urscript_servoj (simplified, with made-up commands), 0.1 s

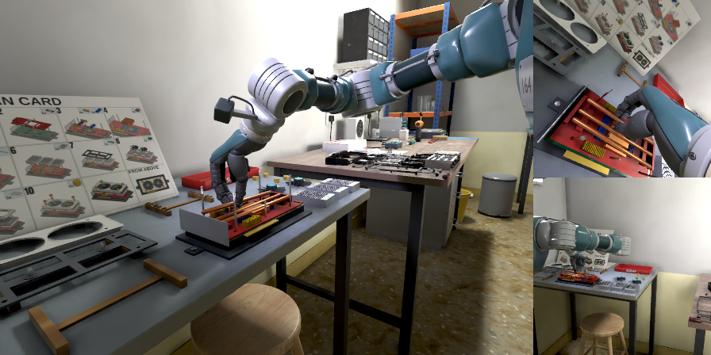R joints 74 33 -87 116 38 -94 89, 512 -33 55, -1 -5 -100, 99 -16 0, 6, tips 14 36 125, 24 57 125, 6 57 126, -10 43 56, -22 42 51. Torso joints 592. Base. Camera 202 399 213, 47 -86 -22, -88 -47 -3
servoj([1.2895, 0.5763, -1.5155, 2.0252, 0.6643, -1.6443, 1.5523])
rq_move(240)
set_thumb([0.014, 0.036, 0.125])
set_index([0.024, 0.057, 0.125])
set_middle([0.006, 0.057, 0.126])
set_ring([-0.010, 0.043, 0.056])
set_little([-0.022, 0.042, 0.051])
set_torso([0.592])
set_base([0.000, 0.000, 0.0000])

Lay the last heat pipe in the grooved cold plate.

rq_move(230)
set_thumb([0.014, 0.034, 0.125])
set_index([0.024, 0.060, 0.125])
set_middle([0.006, 0.058, 0.126])
set_ring([-0.010, 0.044, 0.055])
set_base([0.000, 0.000, 0.0001])
